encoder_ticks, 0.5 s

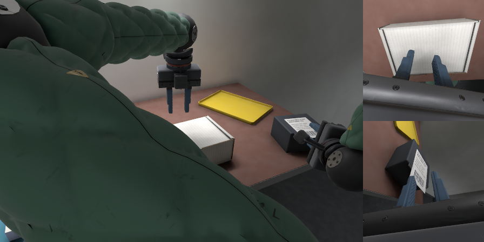R joints 132 9 -131 138 59 -107 74, 610 -77 933, 84 -50 -22, 9 -28 96, 30. L joints 127 39 -124 96 116 -80 30, 816 230 980, 1 1 -100, -28 -96 -1, 35. Torso joints 462. Base. Camera 218 493 1317, 79 -36 -50, -42 -91 0
3554,2156,562,3615,2721,826,2886,30,3498,2489,640,3135,3373,1141,2387,35,462,0,0,2048

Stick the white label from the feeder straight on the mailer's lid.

3604,2084,494,3636,2787,836,2825,30,3504,2472,624,3098,3402,1143,2518,35,463,0,0,2048
